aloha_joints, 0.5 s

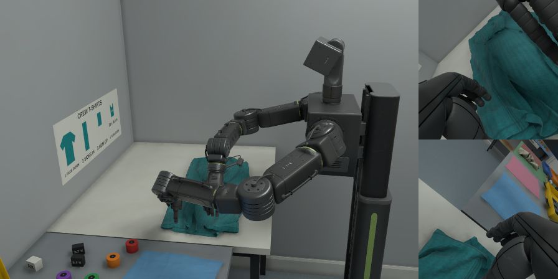R joints 79 -6 -89 79 82 -58 -6, 412 221 84, -1 -8 -100, 0 100 -8, 77, tips 12 -6 105, 18 83 106, 3 85 105, -11 86 103, -23 84 88. L joints 63 55 -66 77 114 -69 -69, 546 261 65, 2 -11 -99, -17 98 -11, 62, tips 13 -2 104, 18 -76 105, 3 -76 105, -11 -77 103, -23 -75 92. Torso joints 652. Base. Camera 143 1424 775, 22 -91 -34, -97 -23 -3
[1.092, 0.954, -1.147, 1.345, 1.996, -1.197, -1.208, 0.77, 0.013, -0.002, 0.104, 0.018, -0.076, 0.105, 0.003, -0.076, 0.105, -0.011, -0.077, 0.103, -0.023, -0.075, 0.092, 1.375, -0.097, -1.550, 1.385, 1.429, -1.004, -0.102, 0.96, 0.012, -0.006, 0.105, 0.018, 0.083, 0.106, 0.003, 0.085, 0.105, -0.011, 0.086, 0.103, -0.023, 0.084, 0.088, 0.652, 0.000, 0.000, 0.000]

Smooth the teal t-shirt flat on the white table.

[1.096, 0.938, -1.192, 1.335, 1.981, -1.164, -1.213, 0.77, 0.013, -0.002, 0.104, 0.018, -0.076, 0.105, 0.003, -0.076, 0.105, -0.011, -0.076, 0.102, -0.023, -0.078, 0.091, 1.320, -0.208, -1.574, 1.230, 1.423, -0.967, -0.192, 0.96, 0.013, -0.006, 0.105, 0.018, 0.085, 0.106, 0.004, 0.084, 0.105, -0.011, 0.086, 0.103, -0.023, 0.085, 0.087, 0.652, 0.000, 0.000, 0.000]
